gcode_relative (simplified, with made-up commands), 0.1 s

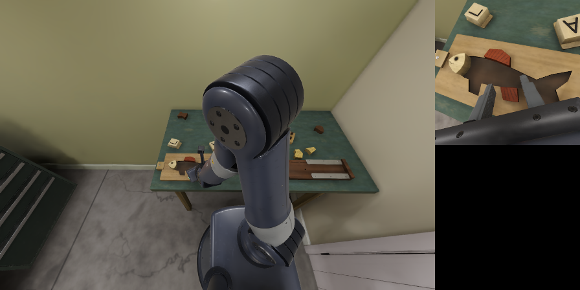R 340 244 45, 54 31 -78, 50 -87 0, 44. Base. Camera 13 154 673, 58 -1 -81, -1 -100 0

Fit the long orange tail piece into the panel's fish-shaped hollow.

G91 G1 X12.2 Y-4.7 Z3.6 A0.0 B0.1 C-1.5 S44.1
